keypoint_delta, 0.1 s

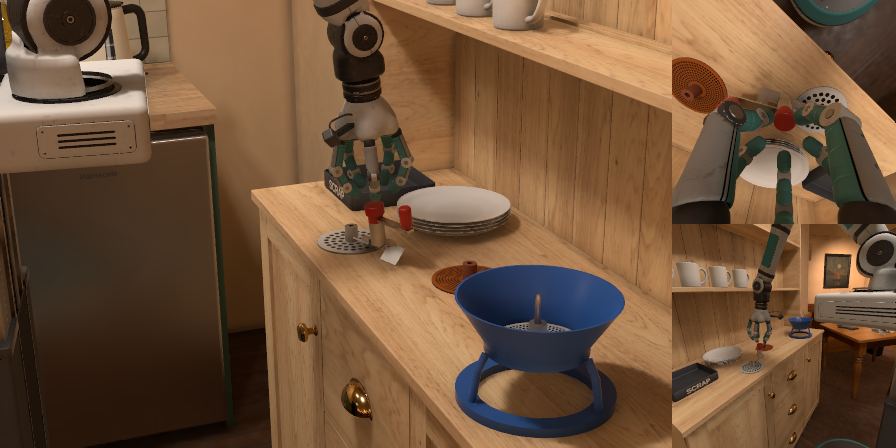R 46 540 1667, 10 99 8, -4 -8 100, 46, tips 0 -31 146, 29 -10 146, 18 26 146, -18 25 146, -29 -10 146. Base. Camera 666, -1 34 94, 100 3 0

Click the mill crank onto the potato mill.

R499518500502499508501501492t500503500i496502500m498496500r502496500l504502500 B500500500
